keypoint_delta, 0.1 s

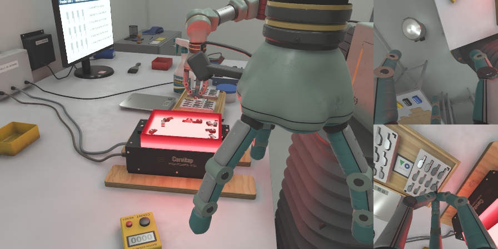R 44 368 996, 2 100 2, -21 3 -98, 1, tips 0 -8 146, 7 6 146, -8 4 146. L 90 191 233, 0 100 0, 5 0 100, 142, tips 0 82 147, 71 -41 147, -71 -41 147. Base. Camera 517, 1 45 89, 100 -2 0

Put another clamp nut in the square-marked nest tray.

R500512520506501494495501509t500511494i488491492m513493492 L500500500 B500500500
